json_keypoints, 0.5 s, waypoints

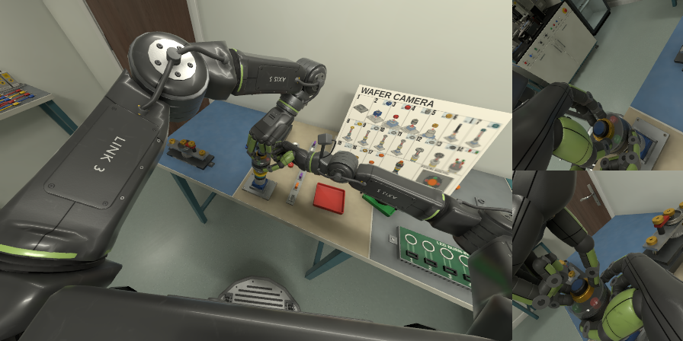R 466 21 149, -20 90 -39, 98 22 -1, 34, tips 14 14 124, 15 81 126, 6 45 64, -10 42 58, -22 41 52. L 465 25 185, -2 2 -100, 64 -77 -3, 25, tips 16 -28 124, 24 -68 125, 6 -67 125, -10 -40 58, -21 -40 52. Base. Head 6 50. Camera 101 6 544, 63 7 -77, 10 -99 0
{"right": {"points": [490.1, -86.9, 196.1, 439.2, 14.8, 149.2, 492.1, 26.7, 148.9], "thumb": [14.3, 13.6, 124.4], "index": [14.8, 80.9, 125.5], "middle": [6.1, 44.8, 64.2], "ring": [-9.7, 42.0, 57.7], "little": [-21.5, 41.0, 52.2]}, "left": {"points": [467.9, 22.8, 305.1, 479.8, 7.9, 184.6, 451.2, 42.5, 185.8], "thumb": [16.1, -28.0, 124.1], "index": [24.2, -68.5, 125.4], "middle": [5.7, -67.4, 124.8], "ring": [-9.5, -40.2, 58.0], "little": [-21.2, -40.2, 52.5]}, "base": [0.0, 0.0, 0.000], "head": [0.101, 0.880]}

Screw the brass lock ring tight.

{"right": {"points": [491.0, -86.8, 196.9, 446.3, 16.0, 150.0, 484.0, 25.0, 149.7], "thumb": [16.3, 20.6, 123.4], "index": [15.9, 72.8, 124.6], "middle": [6.1, 44.8, 64.1], "ring": [-9.9, 42.1, 58.6], "little": [-21.4, 41.1, 52.7]}, "left": {"points": [466.8, 20.4, 306.1, 462.8, 8.4, 185.9, 470.5, 37.4, 186.5], "thumb": [16.2, -47.0, 118.0], "index": [22.6, -57.6, 123.0], "middle": [5.4, -59.4, 122.0], "ring": [-10.5, -41.7, 56.6], "little": [-21.1, -40.8, 51.8]}, "base": [0.0, -0.2, 0.000], "head": [0.095, 0.879]}
